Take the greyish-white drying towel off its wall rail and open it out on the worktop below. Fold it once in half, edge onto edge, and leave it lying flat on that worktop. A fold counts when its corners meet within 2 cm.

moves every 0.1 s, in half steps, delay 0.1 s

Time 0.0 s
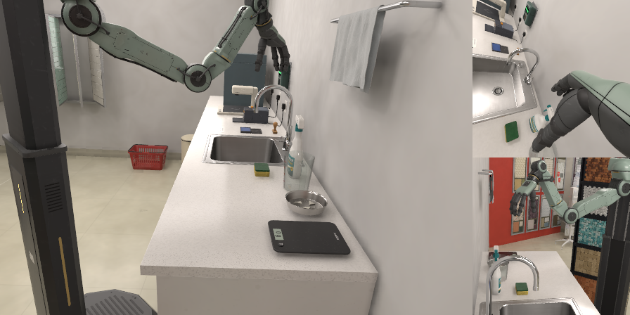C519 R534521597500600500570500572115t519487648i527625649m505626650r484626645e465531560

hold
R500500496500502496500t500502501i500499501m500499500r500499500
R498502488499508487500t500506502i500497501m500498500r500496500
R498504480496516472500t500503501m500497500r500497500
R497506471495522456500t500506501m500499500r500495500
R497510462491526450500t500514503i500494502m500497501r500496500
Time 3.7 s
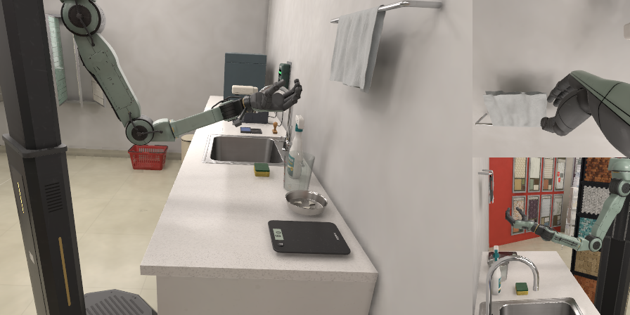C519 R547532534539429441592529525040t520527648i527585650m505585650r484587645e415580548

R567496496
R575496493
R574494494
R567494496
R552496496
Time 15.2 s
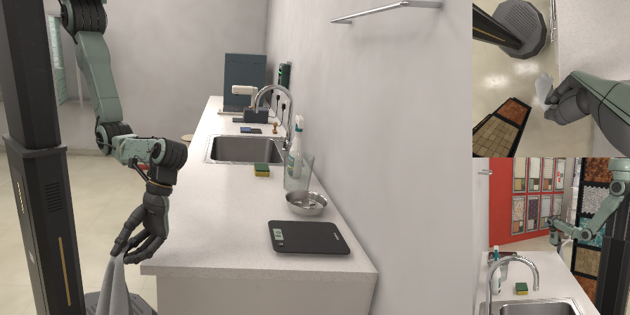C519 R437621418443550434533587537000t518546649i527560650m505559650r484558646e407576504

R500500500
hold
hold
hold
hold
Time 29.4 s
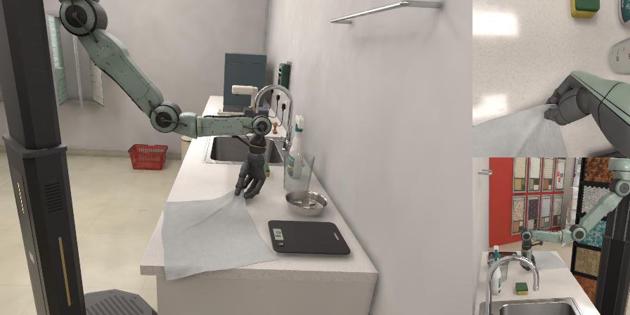C519 R510630528454569444544573553000t518545649i527560650m505559650r484558646e441565540

R526500531
R516500518
R507500509
hold
R498500499
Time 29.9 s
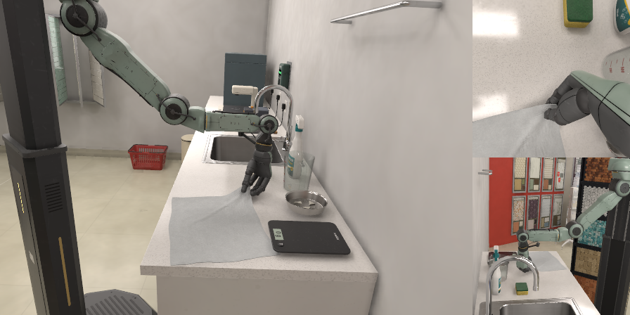C519 R515630534453568443543573553000t518545649i527560650m505559650r484558646e448558544

hold
hold
hold
R499498497t502514496i499494498m500497498r500501500
R497496497t502506498i500504500m500503499r500505500
R497494497t501505499i500502500r500504500
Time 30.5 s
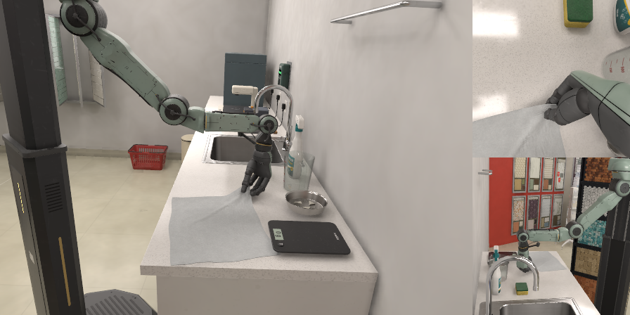C519 R515630534454568443543573553000t518545649i527560650m505559650r484559646e447558543

Rt502501499i500506500m501507500r500507500
R498496499t502504499i500507500m500503500r500502500
R497496497t502500499i500508498m500505500r500504500
R497496497t501500500i500504499m500501500r500501500
R498496499t500495500i500503500m500504500r500505500
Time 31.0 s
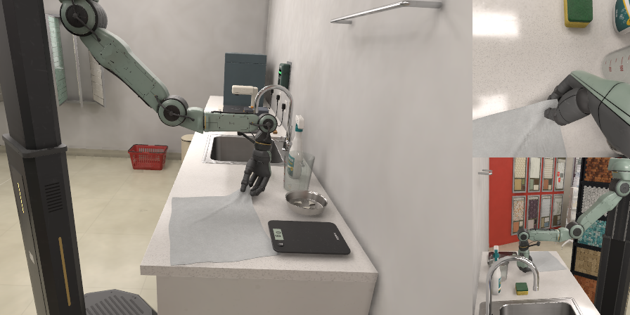C519 R514629533454568443543573553000t520548648i527567650m505565649r484565646e446559543

Rt500492500i500504500m500507500r500507500
R500498500t500489500i500507500m500510500r500510500
Rt500491500i500507500m500509500r500509500
hold
hold
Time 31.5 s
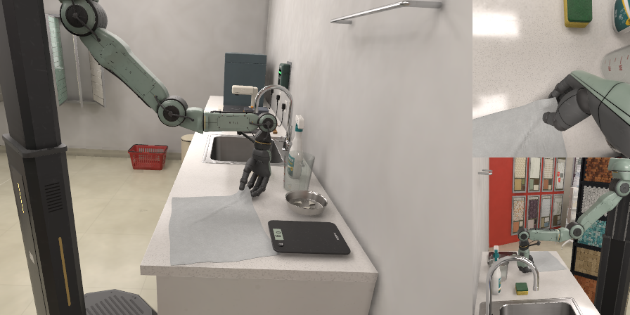C519 R514628533454568443543573553019t520537648i527575649m505576649r484576645e446560543

hold
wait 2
R503500503
R512500514
R518500525
R524502532
